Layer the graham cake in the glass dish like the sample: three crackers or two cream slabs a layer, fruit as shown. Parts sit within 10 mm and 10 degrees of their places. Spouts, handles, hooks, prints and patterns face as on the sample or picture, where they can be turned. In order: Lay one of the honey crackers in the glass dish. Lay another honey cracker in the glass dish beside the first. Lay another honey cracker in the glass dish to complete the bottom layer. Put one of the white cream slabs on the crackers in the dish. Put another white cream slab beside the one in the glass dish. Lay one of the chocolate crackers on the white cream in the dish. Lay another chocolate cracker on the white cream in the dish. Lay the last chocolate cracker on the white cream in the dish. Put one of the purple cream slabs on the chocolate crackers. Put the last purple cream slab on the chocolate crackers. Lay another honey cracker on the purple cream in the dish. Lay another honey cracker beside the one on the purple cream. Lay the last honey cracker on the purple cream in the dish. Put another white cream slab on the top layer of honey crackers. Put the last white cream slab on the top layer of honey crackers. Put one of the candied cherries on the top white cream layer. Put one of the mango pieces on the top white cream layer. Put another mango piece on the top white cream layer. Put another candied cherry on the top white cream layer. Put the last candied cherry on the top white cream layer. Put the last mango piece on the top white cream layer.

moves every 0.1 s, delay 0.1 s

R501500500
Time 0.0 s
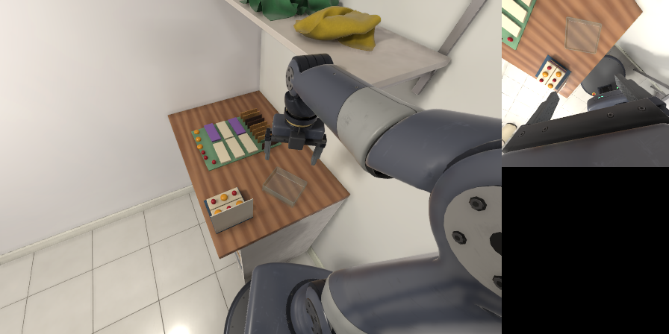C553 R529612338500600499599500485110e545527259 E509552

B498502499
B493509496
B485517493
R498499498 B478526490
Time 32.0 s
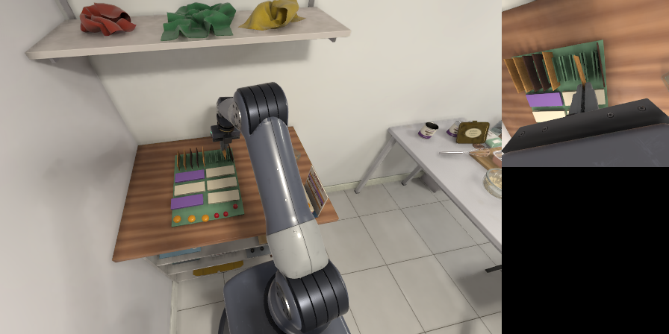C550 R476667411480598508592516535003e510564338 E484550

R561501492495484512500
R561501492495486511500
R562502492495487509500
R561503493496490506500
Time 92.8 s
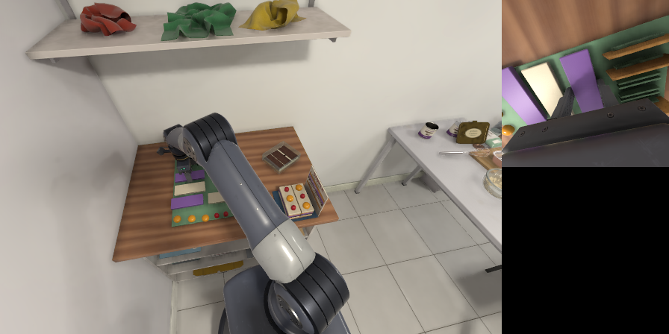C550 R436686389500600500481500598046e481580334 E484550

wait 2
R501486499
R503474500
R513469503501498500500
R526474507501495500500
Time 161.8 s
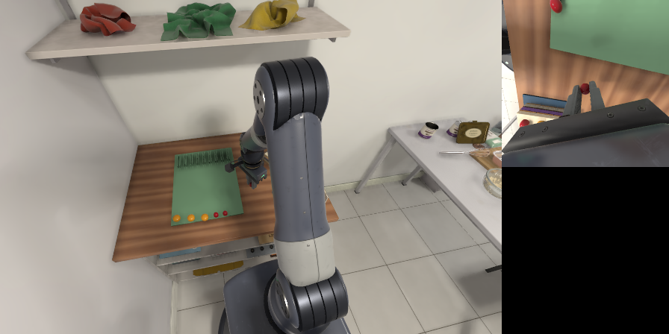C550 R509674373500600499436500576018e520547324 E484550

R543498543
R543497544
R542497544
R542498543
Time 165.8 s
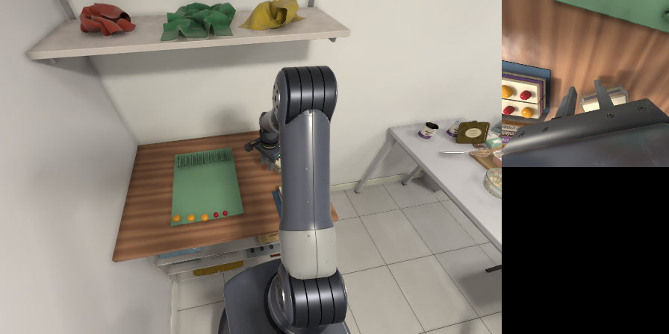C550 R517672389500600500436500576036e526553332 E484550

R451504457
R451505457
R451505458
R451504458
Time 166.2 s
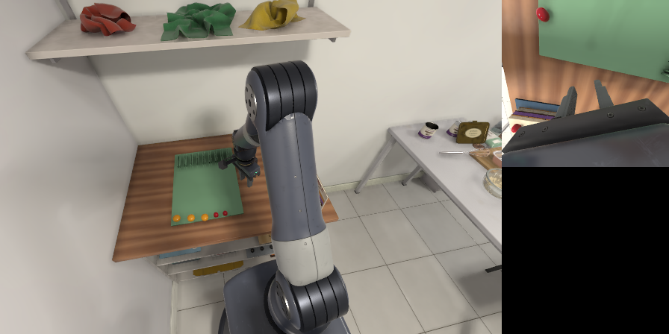C550 R496675370501600500436500576036e514548324 E484550

R451504457
R452505457
R452506458
R454508460
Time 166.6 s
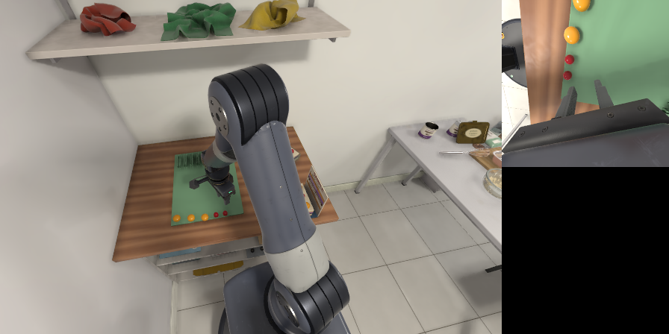C550 R474677352501600501436500576036e502546315 E484550

R464509469
R474509478
R487505489
hold
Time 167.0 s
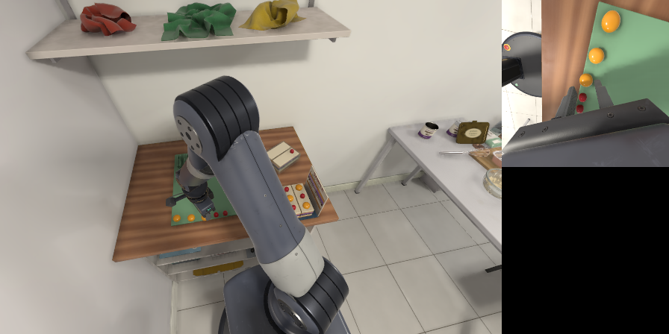C550 R460681339501600501435500576036e491548310 E484550

hold
R501500500
hold
R501503502
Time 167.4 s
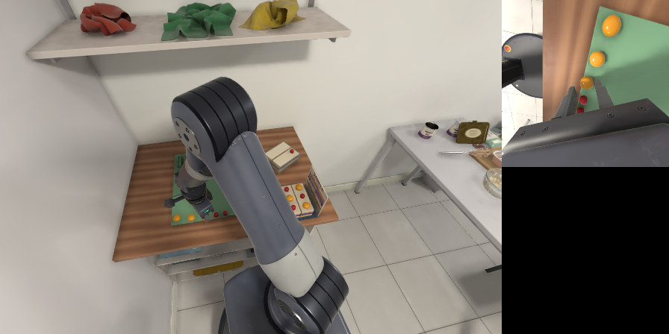C550 R460681339500600500435500576036e491549310 E484550

R501507503
R501509503
R500509501500501501500
R501510500
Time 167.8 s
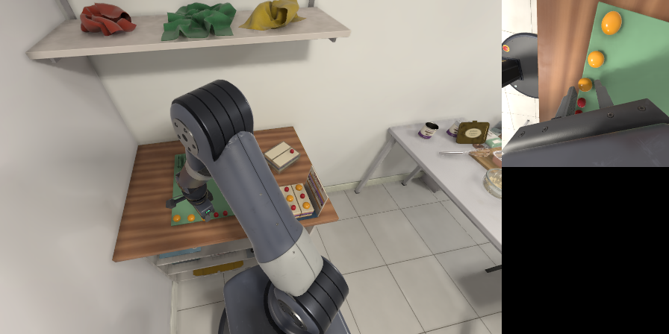C550 R460685340500600500436500577036e489551312 E484550

R501509500500500500500
R501505500
hold
R501500499500500500497
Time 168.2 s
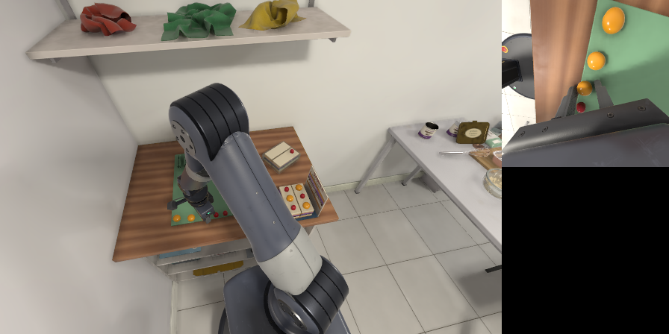C550 R460687340500600500436500577036e488553313 E484550

hold
R501500499500500500497
hold
R501500500500500500497
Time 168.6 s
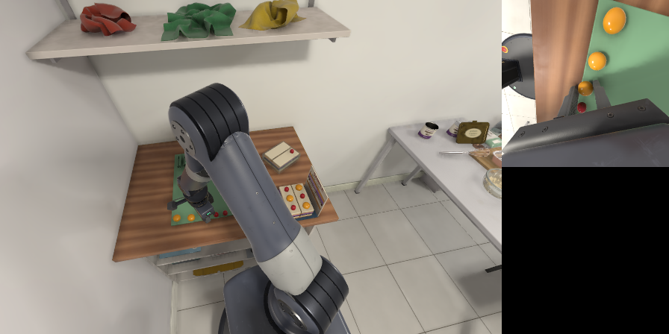C550 R460687340500600500436500577030e488553313 E484550

hold
R501500500500500500497
hold
hold
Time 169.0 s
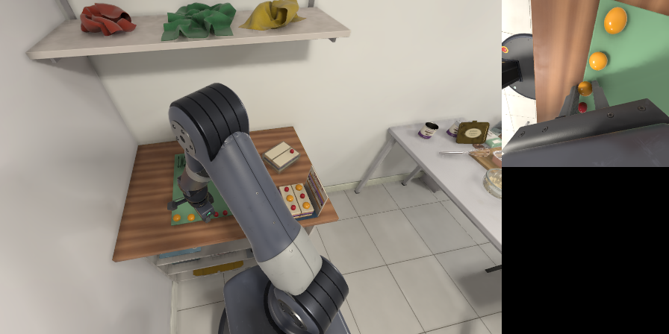C550 R460687340500600500436500577026e488553313 E484550

hold
R500487500
R502474502
R510469508
R519473518
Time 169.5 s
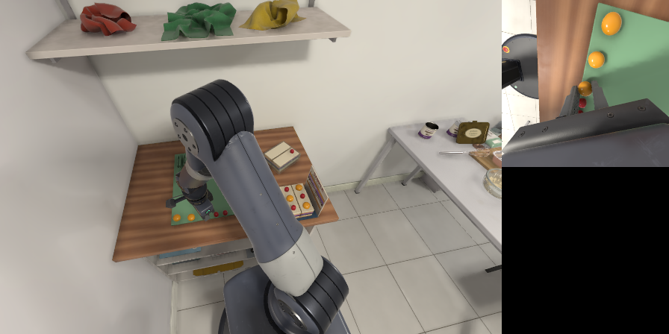C550 R460682340500600500436500577025e491549311 E484550

R530483531
R539491541
R544496545
R544497545
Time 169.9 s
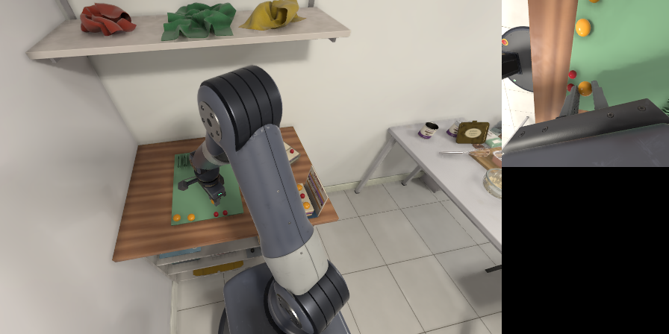C550 R474674355500600500436500577025e503546316 E484550

R543497544
R544496545
R544496544
R544496544
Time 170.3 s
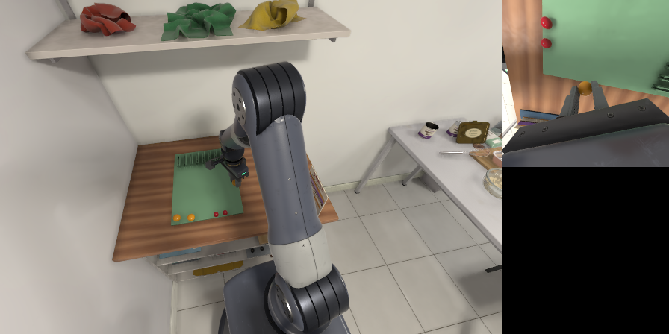C550 R490672373499600500436500577025e511548323 E484550

R543497545
R543497545
R543496544
R543496544
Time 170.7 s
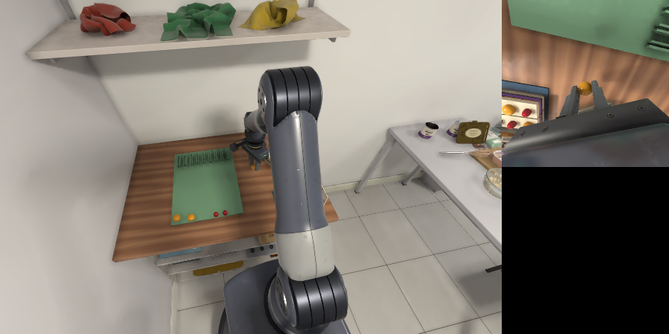C550 R509671392499600499436500577025e521554332 E484550

R543497544
R543498543
R542500542
R539502541
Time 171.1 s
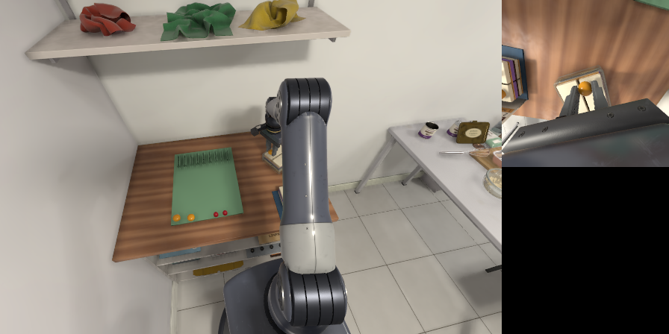C550 R530670414499600499436500577025e532567344 E484550

R531503533
R523502523
R512500511501499499500
hold
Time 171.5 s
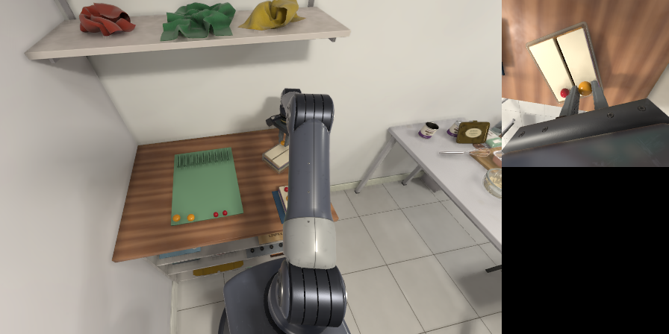C550 R542672427499600499436500577025e537578350 E484550

hold
hold
R499506500
R499513499
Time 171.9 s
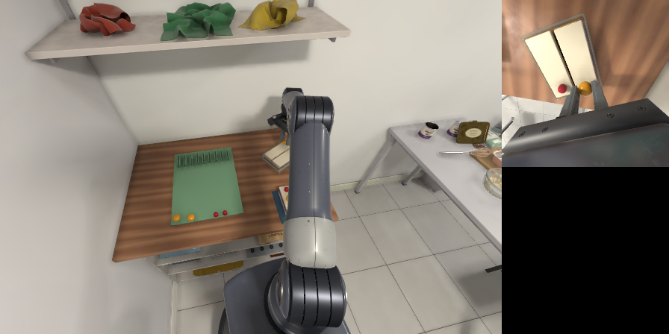C550 R542672428500600500436500576025e537578351 E484550

R499514499
R500509499500500500507
R500505499
hold
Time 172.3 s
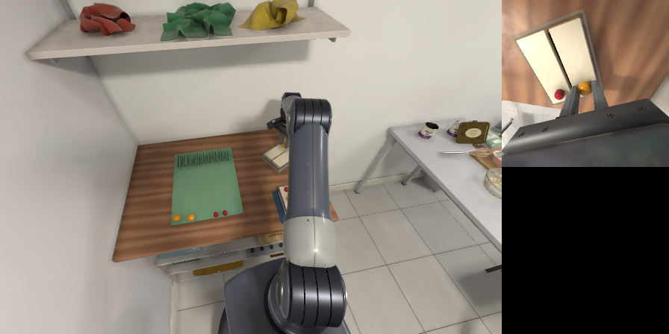C550 R542677428500600500435500576032e537581352 E484550

R500499499
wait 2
R499486498
R495474494500500500503
R481479481
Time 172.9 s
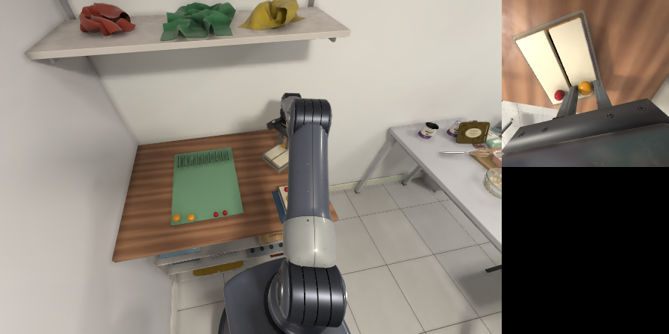C550 R541674427500600500436500576032e537577350 E484550

R466493467
R456500459
R454502457
R454503456500500501500
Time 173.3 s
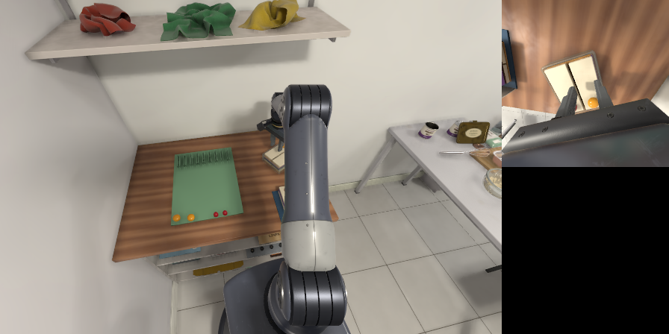C550 R526671413500600500435500576035e528563341 E484550

R453503456
R454503456
R454504456
R454504456
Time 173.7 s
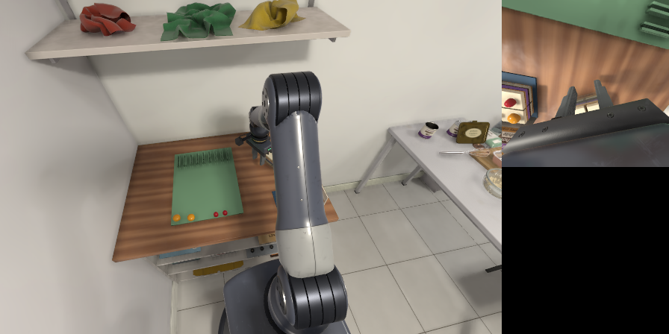C550 R509672396500600500436500576035e520556334 E484550

R454504456
R453503456
R454503457
R455503457
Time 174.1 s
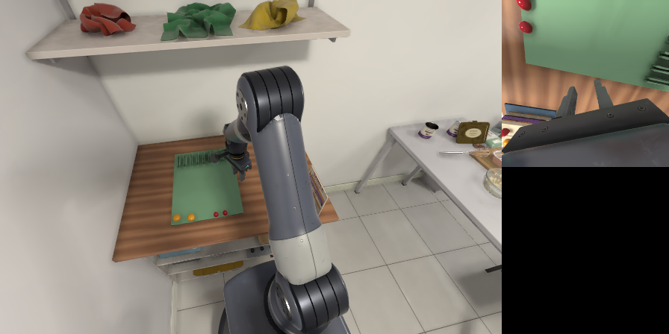C550 R486674375500600500436500576035e507550323 E484550

R454504455
R454504456
R454504456
R455506457
